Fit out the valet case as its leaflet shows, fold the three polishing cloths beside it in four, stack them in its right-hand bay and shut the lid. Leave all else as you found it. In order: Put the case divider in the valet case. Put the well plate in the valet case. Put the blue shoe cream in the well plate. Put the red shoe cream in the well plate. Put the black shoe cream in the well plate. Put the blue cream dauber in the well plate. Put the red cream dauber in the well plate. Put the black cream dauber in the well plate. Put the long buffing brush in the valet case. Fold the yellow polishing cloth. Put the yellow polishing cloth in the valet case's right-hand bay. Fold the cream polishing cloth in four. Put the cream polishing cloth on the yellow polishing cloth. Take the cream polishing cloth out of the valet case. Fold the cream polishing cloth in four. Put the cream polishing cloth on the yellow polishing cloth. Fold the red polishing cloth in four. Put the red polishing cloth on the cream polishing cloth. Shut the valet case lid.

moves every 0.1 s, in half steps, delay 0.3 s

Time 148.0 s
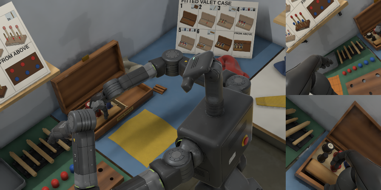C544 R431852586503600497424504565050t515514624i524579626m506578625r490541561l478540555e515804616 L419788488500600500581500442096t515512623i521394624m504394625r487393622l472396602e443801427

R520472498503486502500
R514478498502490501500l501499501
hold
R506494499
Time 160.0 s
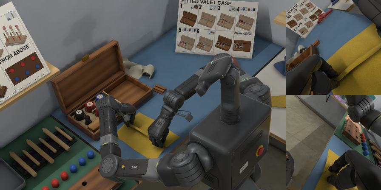C544 R497873554498600499431498428000t514534625i524547625m507548626r490540566l479539559e571821625 L462873588501600501431502428000t515464625i524452625m506451626r490460565l479461559e453839498

Rt505530487i497486493r500500497l501501498 Li495515493l500500498
Ri496487494l500500498 Lr500500497l500500498
Rr500500497l500500498 Ll500500498
R502502497l500500498 L501500498r499499497l500499498
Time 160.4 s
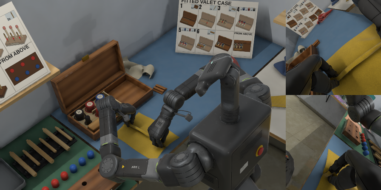C544 R497873554498600499431498428000t514536624i523546624m507547625r490540562l479539556e571821625 L462873588501600501431502428000t515463625i523451625m507451626r491460561l479460555e453839498

R502496497r500501497l500501498 L500494497i493513494l500499498
R501488498l500501498 L500486497
R501476496r500501498 L500476497r500499499l500499499e493484499
R501468496r500501498l500501499 L500468497l500499499
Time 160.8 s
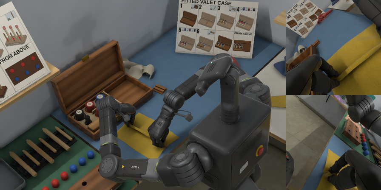C544 R497873554498600499431498428000t514536624i522546624m507547625r490540559l479540553e572821625 L462873588501600501431501428000t516463625i526453625m507451626r490459558l479460553e453839498

R501464496501500498500l500501499 L500464497r500499499
R498464496r499501499 L500462497r500499499
R498462496r499502499 L498460496
R498462496 L498460496r500499499
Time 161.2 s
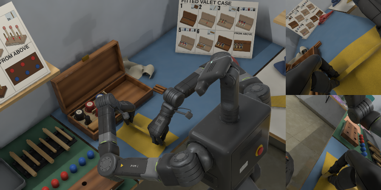C544 R497868554499600499431498428000t514536624i522546624m507547625r490541557l478541551e571819625 L462868588501600501431502428000t516463625i526453625m507451625r490458557l478458551e451836497

R498460496 L500460497499500502500
R501460496 L500462497
R501462496501500498500 L500460497
R498462496 L500462497
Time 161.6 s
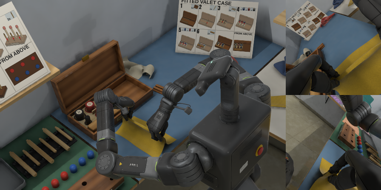C544 R496861553499600499431499428000t514536624i522546624m507547625r490543556l478542551e569815625 L461860587501600501431501428000t516463625i526453625m507451625r490457556l478458551e450833498

R498462496e492472501 L500462497
R500464497 L500464497
R501466496 L500464497
R500470497 L500468497499500502500
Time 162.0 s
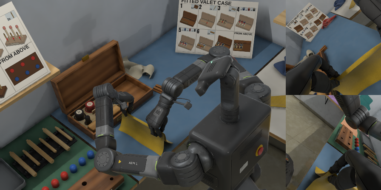C544 R496853553500600500431500428000t514536624i522546624m507547625r490543556l478542551e567811626 L461853587500600501431501428000t516463625i526453625m507451625r490457556l478458551e449829499

R500476497 L500476497
R500484497 L501484498
hold
R501496498
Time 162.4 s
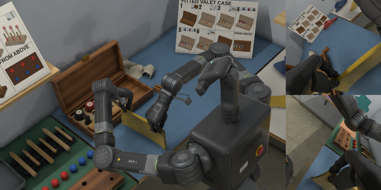C544 R496846553500600500431500428000t514536624i522546624m507547625r490543556l478542551e566806626 L461846587500600500431500428000t516463625i526453625m507451625r490457556l478458551e448826500

hold
hold
hold
hold
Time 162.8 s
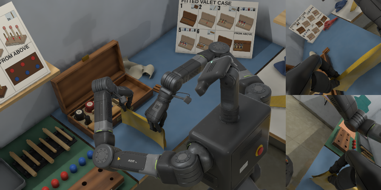C544 R496845552500600500431500428000t514536624i522546624m507547625r490543556l478542551e566805626 L461845587500600500431500428000t516463625i526453625m507451625r490457556l478458551e448825500

hold
hold
hold
hold
